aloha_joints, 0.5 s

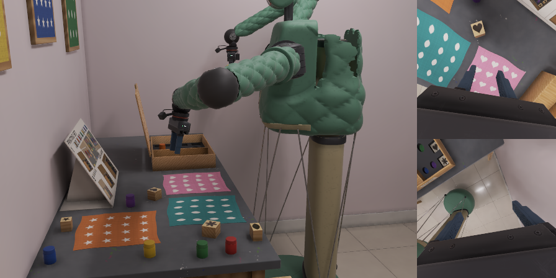R joints 36 136 -50 140 113 -61 11, 321 -585 393, 0 0 -100, 0 -100 0, 110. L joints 83 68 -103 140 -118 83 -75, 514 291 175, 17 10 -98, 50 -86 0, 46. Torso joints 747. Base. Camera 222 1930 635, 9 -97 -24, -100 -9 -1
[1.446, 1.187, -1.789, 2.441, -2.053, 1.444, -1.301, 0.42, 0.622, 2.376, -0.873, 2.436, 1.967, -1.062, 0.194, 1.00, 0.747, 0.000, 0.000, 0.000]

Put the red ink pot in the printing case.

[1.437, 1.414, -1.750, 2.363, -1.996, 1.377, -1.525, 0.45, 0.620, 2.376, -0.871, 2.436, 1.967, -1.063, 0.195, 1.00, 0.747, 0.000, 0.000, 0.000]
